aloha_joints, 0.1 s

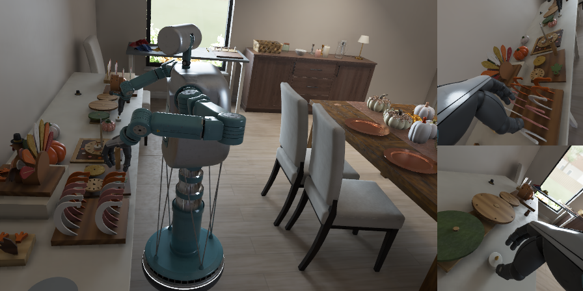R joints 16 81 -36 95 36 -69 123, 393 -618 66, 19 0 -98, -1 -100 0, 44, tips 15 17 124, 24 76 125, 6 76 125. L joints 85 115 -76 121 116 -59 -34, 320 449 285, 0 -1 -100, -82 58 -1, 42, tips 15 -18 124, 24 -76 126, 7 -75 125. Torso joints 324. Base. Camera 227 1535 907, -20 -88 -43, -98 17 11
[1.491, 2.002, -1.322, 2.105, 2.028, -1.032, -0.591, 0.44, 0.015, -0.018, 0.124, 0.024, -0.076, 0.126, 0.007, -0.075, 0.125, 0.272, 1.406, -0.634, 1.652, 0.625, -1.199, 2.138, 0.45, 0.015, 0.017, 0.124, 0.024, 0.076, 0.125, 0.006, 0.076, 0.125, 0.324, 0.000, 0.000, 0.000]

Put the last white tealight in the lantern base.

[1.488, 2.004, -1.327, 2.106, 2.022, -1.025, -0.595, 0.45, 0.015, -0.017, 0.124, 0.024, -0.076, 0.126, 0.007, -0.075, 0.125, 0.272, 1.406, -0.634, 1.653, 0.625, -1.199, 2.139, 0.45, 0.015, 0.017, 0.124, 0.024, 0.077, 0.125, 0.006, 0.076, 0.125, 0.324, 0.000, 0.000, 0.000]
